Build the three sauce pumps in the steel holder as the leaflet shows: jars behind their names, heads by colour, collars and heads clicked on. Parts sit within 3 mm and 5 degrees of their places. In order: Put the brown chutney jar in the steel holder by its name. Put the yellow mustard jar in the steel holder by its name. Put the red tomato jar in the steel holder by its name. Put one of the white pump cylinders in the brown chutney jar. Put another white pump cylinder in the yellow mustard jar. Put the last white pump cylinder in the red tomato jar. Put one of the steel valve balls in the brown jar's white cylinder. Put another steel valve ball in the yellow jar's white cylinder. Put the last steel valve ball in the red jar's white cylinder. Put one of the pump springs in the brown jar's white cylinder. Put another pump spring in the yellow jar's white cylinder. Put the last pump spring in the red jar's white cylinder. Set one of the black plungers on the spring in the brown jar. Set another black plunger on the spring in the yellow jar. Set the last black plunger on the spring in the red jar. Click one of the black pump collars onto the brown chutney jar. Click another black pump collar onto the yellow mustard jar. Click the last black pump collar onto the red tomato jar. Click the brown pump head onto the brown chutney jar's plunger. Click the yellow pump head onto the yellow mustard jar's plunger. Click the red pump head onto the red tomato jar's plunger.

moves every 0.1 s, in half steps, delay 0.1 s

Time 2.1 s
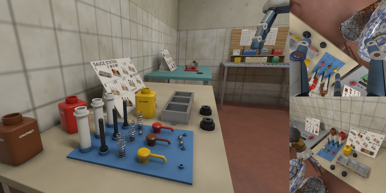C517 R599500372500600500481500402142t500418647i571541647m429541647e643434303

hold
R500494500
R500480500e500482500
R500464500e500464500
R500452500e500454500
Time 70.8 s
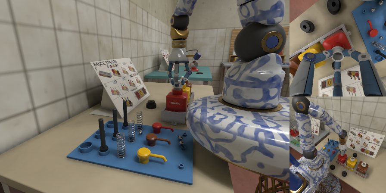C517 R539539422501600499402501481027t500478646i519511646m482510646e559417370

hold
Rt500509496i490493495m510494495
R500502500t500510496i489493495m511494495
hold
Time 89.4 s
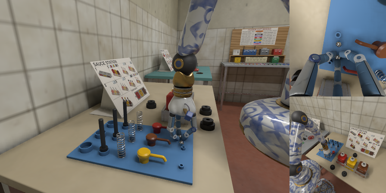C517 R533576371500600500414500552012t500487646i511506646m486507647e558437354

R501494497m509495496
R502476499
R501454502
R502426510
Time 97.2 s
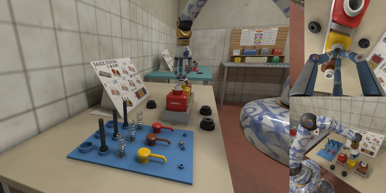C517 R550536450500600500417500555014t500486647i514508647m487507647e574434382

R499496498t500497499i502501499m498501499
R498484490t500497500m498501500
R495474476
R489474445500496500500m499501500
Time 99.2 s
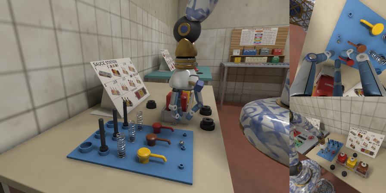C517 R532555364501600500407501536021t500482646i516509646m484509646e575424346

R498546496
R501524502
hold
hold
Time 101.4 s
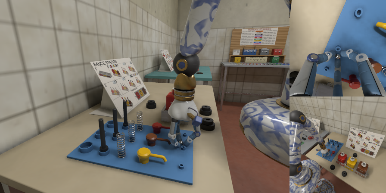C517 R532576362500600500406500535016t500485646i515509647m487508646e558436350

R503502501t500500501i495497500m500501500
Rt500501500i498499499m501499499
Rt500504498i494497497m506496497
Rt500507496i491495495m509494495
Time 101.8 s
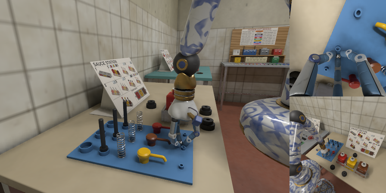C517 R532576362500600500406500535014t500486647i514508648m487507647e558436350

R501500502
R501494502m508496496
R500478500
R500458500i492495496
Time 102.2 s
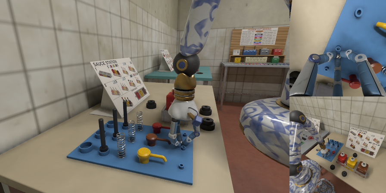C517 R532575362500600500406500535011t500487646i513508646m489506646e558436350

R503436505
R502418514
R505408529
R505408542
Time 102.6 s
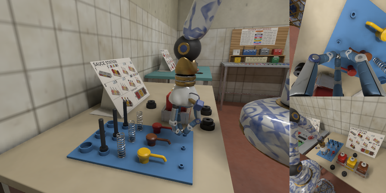C517 R532563364500600500406500535011t500487646i513508647m489506646e568428347

R507416561
R510424577
R511436592
R511446603
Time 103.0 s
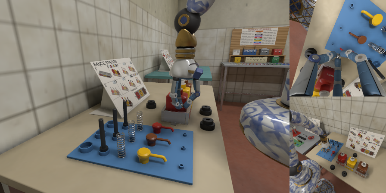C517 R533545375499600500406500535011t500487646i513508646m489506646e582421350

R512456609
R511462612
R512470614
R512478609
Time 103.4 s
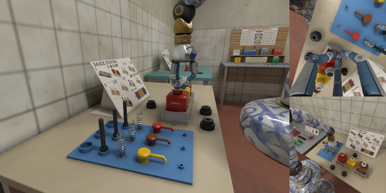C517 R536535398500600499406500535011t500487646i513508647m489506646e584420357

R511492599
R511506583
R505520553e471520523
R501528521
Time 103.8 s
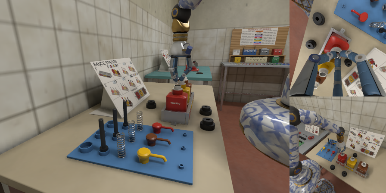C517 R538533419500600499406500535011t500487646i513508646m489506646e580424365

R499520503
R500508500
hold
hold
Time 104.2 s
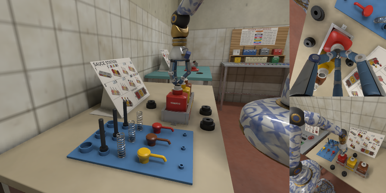C517 R539537422500600500406500535011t500487646i513508647m489506646e576426367

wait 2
Rt500503499i496497498m504498498
R500498500t500501500i499500500m501500500
Rt500499500i501501500m499501500
Rt500498500i501501500m498501500
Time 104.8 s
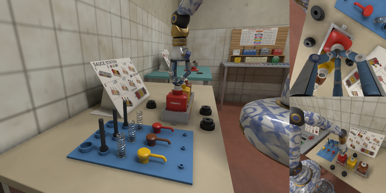C517 R539537422500600500406500535013t500487647i514508647m488507647e576426367

Rt500498499i502501499
R499496498t500497500i502501500m498501500
R492482493t500491500i507504500m492504500
R479470483t500490500i507504500m491505500
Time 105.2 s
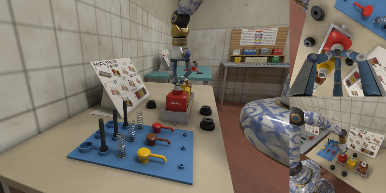C517 R538536421500600500406500535018t500484646i516509647m486508646e577426367

R449480462t500492500
R421498440
R400518426
R393530420
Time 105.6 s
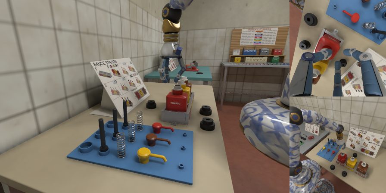C517 R526533412500600500406500535035t500474646i522513646m478513646e575426363

R393540420
R400546424500498500500
R414554435
R431560449
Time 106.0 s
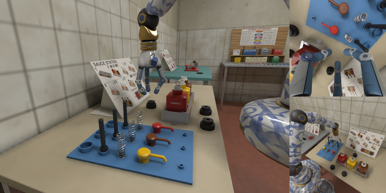C517 R504542396501600500406501535036t500474646i523513646m478513646e562434358

R459556471
R484546490
R497526499
hold
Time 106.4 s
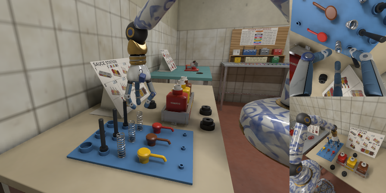C517 R497553390501600500406501535036t500474646i523513646m478513646e553442356

hold
hold
hold
R500518500
R500534500501500502500
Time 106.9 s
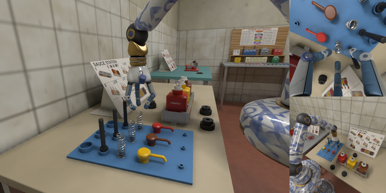C517 R497553390501600500406501535036t500474646i523513646m478513646e553442356

R498540501
R500534500
R500522500
hold
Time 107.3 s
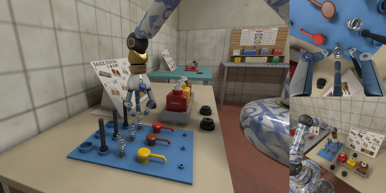C517 R497561390500600500406500535036t500474646i523513646m478513646e550445357

hold
hold
Rt500504500i496498500m504498500
hold
Rt500504500i496498500m504498500
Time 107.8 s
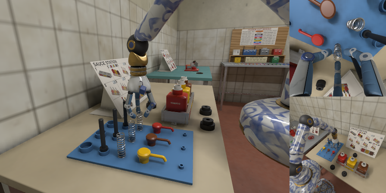C517 R497562390500600500406500535035t500475646i522513646m478512646e550446357

Rt500504500i496497500m504498500
Rt500504500i496497500m504498500
Rt500504500i496497500m504498500
Rt500504500i496497500m504498500
